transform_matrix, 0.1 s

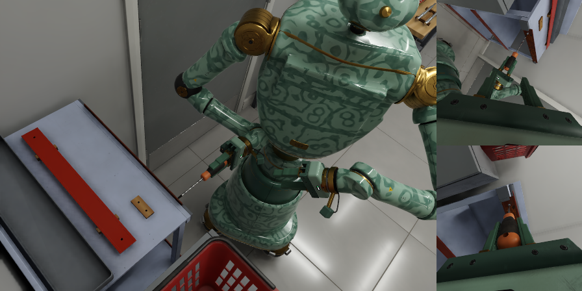R 305 -232 910, 89 -45 -1, -2 -5 100, 33. L 334 -35 1036, -4 -80 -60, 7 -60 80, 50. Base. Camera 870 -167 1838, -58 -7 -81, -31 94 14
right matrix: 0.448 -0.020 0.894 0.305 0.892 -0.055 -0.448 -0.232 0.058 0.998 -0.007 0.910; gripper: 0.033
left matrix: 0.997 0.069 -0.040 0.334 0.009 -0.601 -0.799 -0.035 -0.079 0.796 -0.600 1.036; gripper: 0.050
base: 0.000 0.000 0.000

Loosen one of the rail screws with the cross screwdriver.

right matrix: 0.382 -0.236 0.893 0.305 0.733 -0.512 -0.449 -0.232 0.563 0.826 -0.022 0.910; gripper: 0.000
left matrix: 0.997 0.069 -0.040 0.334 0.010 -0.601 -0.799 -0.035 -0.079 0.796 -0.600 1.035
